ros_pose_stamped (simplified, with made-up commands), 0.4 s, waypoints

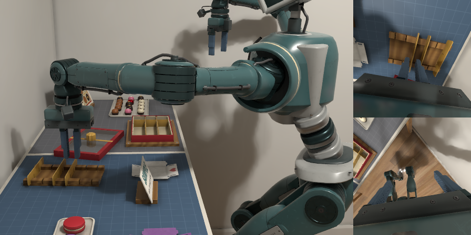R 352 -222 249, 0 0 -100, 0 -100 0, 110. L 446 500 65, 0 0 -100, 89 46 -1, 16. Base. Camera -235 1248 467, 44 -85 -30, -89 -46 2
right_pose: {position: {x: 0.3519, y: -0.2221, z: 0.2490}, orientation: {x: 1.000, y: 0.000, z: 0.000, w: 0.000}}
right_gripper: {position: 0.1100}
left_pose: {position: {x: 0.4455, y: 0.5004, z: 0.0646}, orientation: {x: -0.522, y: -0.853, z: 0.003, w: 0.001}}
left_gripper: {position: 0.0161}
base: {forward: 0.0000, left: 0.0000, turn_left: 0.000}

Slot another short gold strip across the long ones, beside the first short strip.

right_pose: {position: {x: 0.3520, y: -0.2223, z: 0.2488}, orientation: {x: 1.000, y: 0.000, z: 0.000, w: 0.000}}
left_pose: {position: {x: 0.4451, y: 0.5080, z: 0.0620}, orientation: {x: -0.512, y: -0.859, z: 0.003, w: 0.000}}
